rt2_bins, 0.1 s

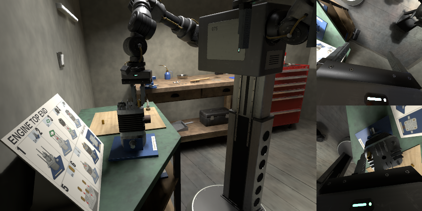R 554 -51 225, 0 0 -100, 79 -61 0, 21. L 485 407 427, 0 0 -100, 0 100 0, 110. Base. Camera 848 605 425, -48 -83 -30, -86 51 -4

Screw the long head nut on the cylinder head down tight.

0 128 128 128 128 128 171 206 128 128 128 128 128 128 0 128 128 128
